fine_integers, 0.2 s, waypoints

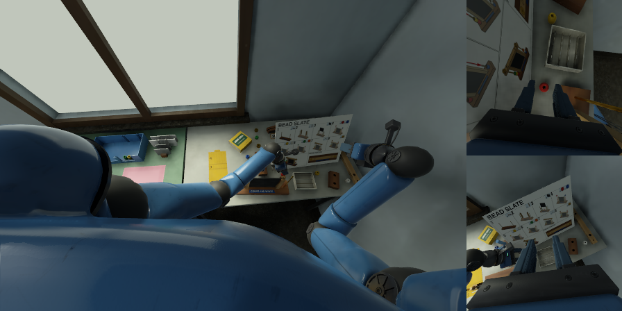R 523 -308 379, 66 8 -74, 12 -99 1, 34. L 534 -151 75, 13 -48 -87, -96 -28 1, 37. Base. Camera 95 19 868, 48 14 -87, 29 -96 0
52331,-30826,37886,-28941,-1808,-11097,3427,53351,-15109,7470,22153,-16533,5750,3748,0,0,0

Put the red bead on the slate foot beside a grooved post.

52307,-30781,37911,-28935,-1813,-11102,3427,52933,-15781,5440,22234,-16631,5741,3748,-11,9,3
